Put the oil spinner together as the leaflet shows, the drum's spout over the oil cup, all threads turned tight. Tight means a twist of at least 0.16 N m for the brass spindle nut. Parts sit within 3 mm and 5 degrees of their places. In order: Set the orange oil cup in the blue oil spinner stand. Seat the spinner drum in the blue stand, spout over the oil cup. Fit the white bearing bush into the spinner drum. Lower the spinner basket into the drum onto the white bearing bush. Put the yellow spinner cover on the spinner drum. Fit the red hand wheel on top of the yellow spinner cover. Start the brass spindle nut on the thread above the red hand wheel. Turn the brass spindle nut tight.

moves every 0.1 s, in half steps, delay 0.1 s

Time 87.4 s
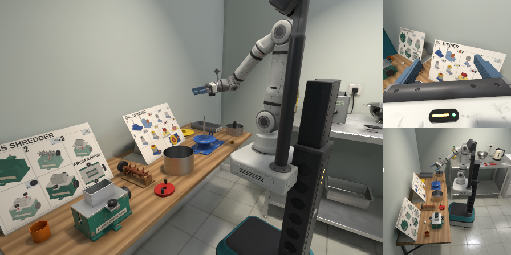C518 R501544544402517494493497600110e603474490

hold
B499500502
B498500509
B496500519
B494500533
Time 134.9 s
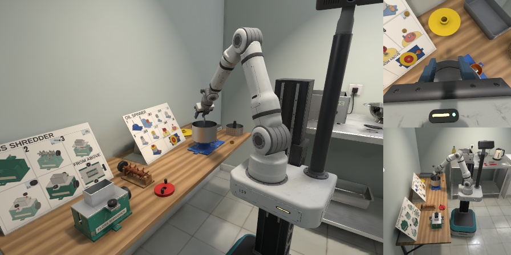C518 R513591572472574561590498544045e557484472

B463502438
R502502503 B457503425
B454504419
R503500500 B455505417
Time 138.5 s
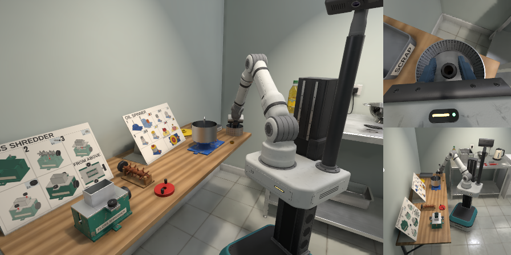C518 R582627627505578563600500491043e586507534

hold
hold
hold
hold
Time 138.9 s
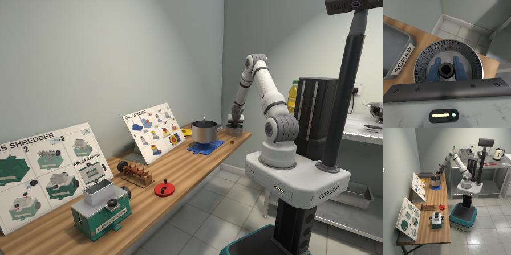C518 R582627627506578563600500491024e586507534

R499500502500500500493
hold
hold
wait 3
R500500500499498502504
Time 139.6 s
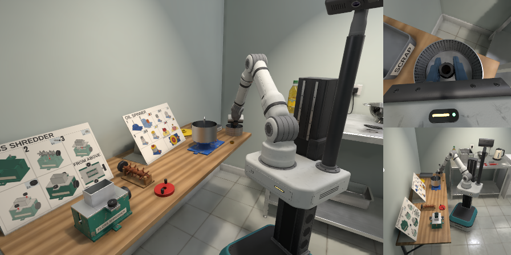C518 R582627627506578563600500491024e586507534

R500498500
R500488500500500500500
R498474499
R490450487
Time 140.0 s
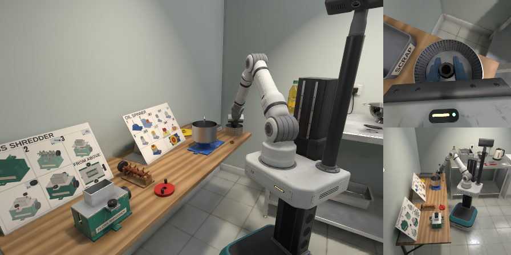C518 R582626627505578563600500492024e586506534

R478428472
R464420456498500499500
R453422444
R446426439
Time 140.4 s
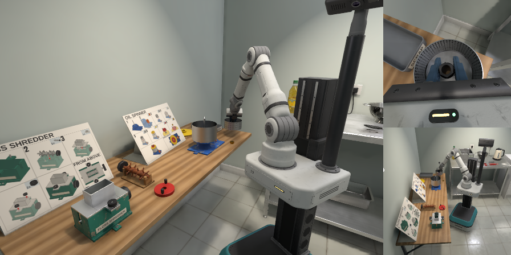C518 R577612621505578563600500492024e585498524

R443424437
R444424435499500502500
R446426436
R445426438
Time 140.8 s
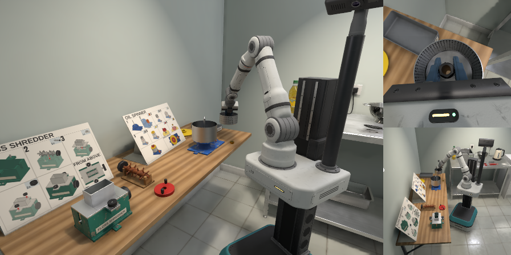C518 R566597609505578563600500492024e583487508

R445424438498498499500
R443424437
R443426437
R442432435
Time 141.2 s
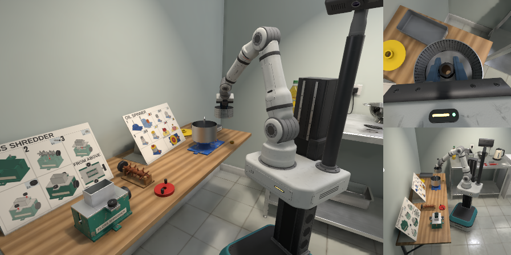C518 R554581596505578563600500493024e583480493

R439438433500498500500
R434448429502496501500
R429458425502494501500
R426474423502494501500
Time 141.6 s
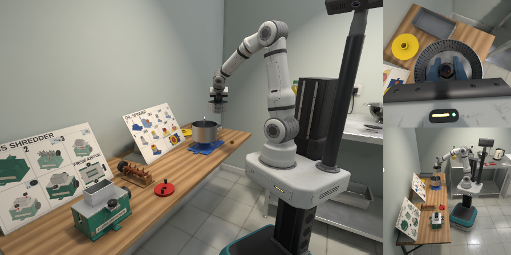C518 R541570582504578563600500495024e585477480

R426486420500494500500
R428500424502492501500
R433510431503492500500
R449514449503494500500
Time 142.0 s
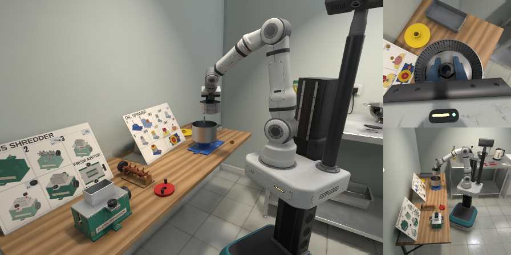C518 R526568566500577564600500500024e585476473

R467512468500496500500
R486504486
R497500495
hold
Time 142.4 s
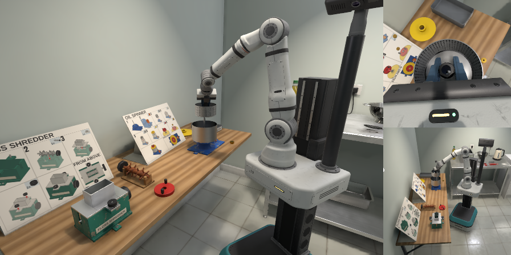C518 R520570560499577564600500502024e583476472

hold
R493502505
R487508510498500499500
R488510508
R495510503
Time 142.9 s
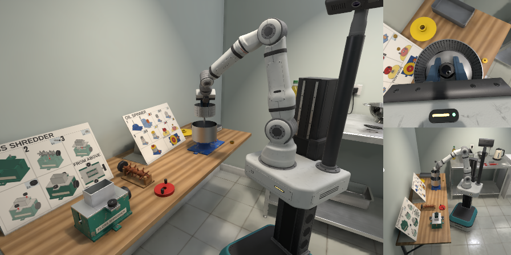C518 R519571561499577564600500502024e582476473

R501514498
R501522498
R500528500
R500526500
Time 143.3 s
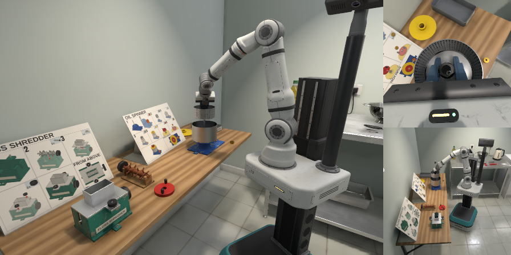C518 R519575561499577563600499502024e580477475

R500526500
R500530500
R500546500
R499562502
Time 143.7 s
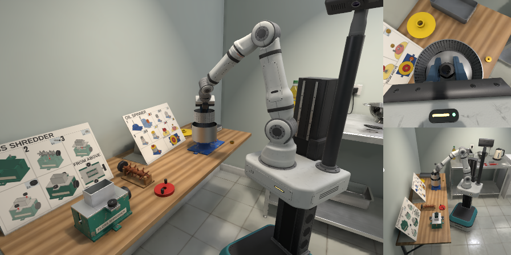C518 R519581561499577563600500502024e577478477

R499578502
R499584502502500501500
R499572502
R499550502
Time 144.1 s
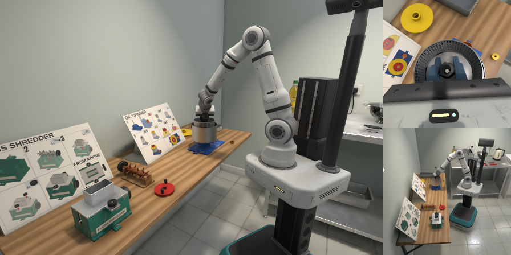C518 R519597561499577564600500502024e569481483

R499528502
R497516500
hold
R499500502
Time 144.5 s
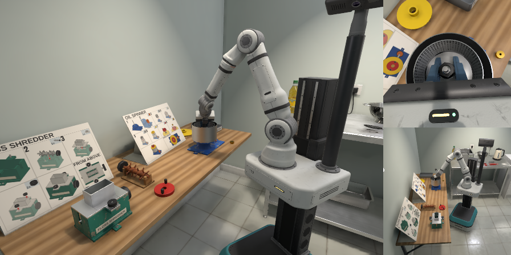C518 R519603561499577564600500502024e564483487

hold
hold
R500500500500500500500
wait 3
R500500500500500500516
hold
hold
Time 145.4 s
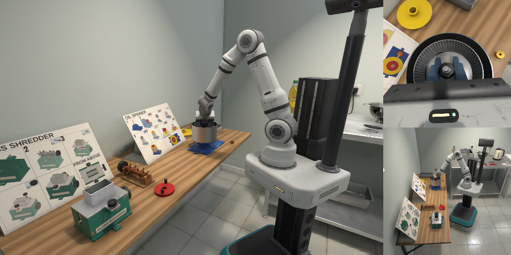C518 R519603561499577564600500502024e564483487

hold
hold
hold
R500494497
R499484492498500499500
